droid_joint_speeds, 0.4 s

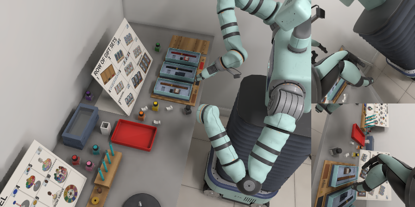R joints 122 27 -101 129 82 -96 113, 377 23 176, 37 -37 -85, 71 70 0, 31, tips 13 10 105, 13 69 105, 5 36 62. L joints 13 50 -7 136 123 -111 -12, 291 198 92, 5 -1 -100, 19 98 0, 23, tips 13 -15 104, 13 -64 106, 6 -37 62. Torso joints 237. Base. Camera 329 938 1142, 17 -58 -79, -96 -28 0

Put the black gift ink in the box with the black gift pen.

[-0.30, -0.02, -0.13, 0.04, -0.86, 0.27, -0.67, 0.62, 0.000, 0.000, 0.000, 0.000, 0.000, 0.000, 0.000, 0.000, 0.000, 0.00, 0.00, 0.00, 0.00, 0.00, 0.00, 0.00, 0.72, 0.000, 0.000, 0.000, 0.000, 0.000, 0.000, 0.000, 0.000, 0.000, 0.000, 0.000, 0.000, 0.000]
